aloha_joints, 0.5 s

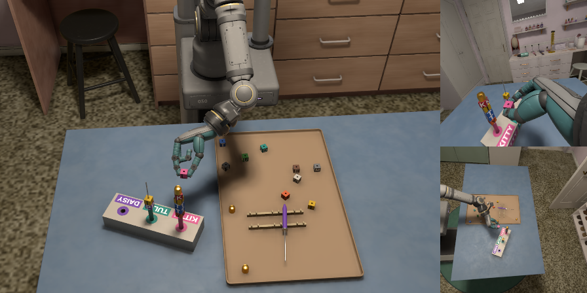R joints -3 25 3 104 96 -54 7, 593 -103 999, 79 -20 -57, -25 -97 0, 4, tips 13 28 104, 13 51 105, 6 37 53. Torso joints 516. Base. Camera 1356 -87 1852, -70 6 -71, 8 100 0
[-0.047, 0.439, 0.057, 1.808, 1.682, -0.934, 0.118, 0.04, 0.013, 0.028, 0.104, 0.013, 0.051, 0.105, 0.006, 0.037, 0.053, 0.516, 0.000, 0.000, 0.000]

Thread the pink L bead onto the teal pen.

[0.083, 0.517, 0.009, 1.581, 1.757, -0.858, -0.086, 0.00, 0.014, 0.043, 0.100, 0.015, 0.037, 0.100, 0.006, 0.037, 0.053, 0.516, 0.000, 0.000, 0.000]
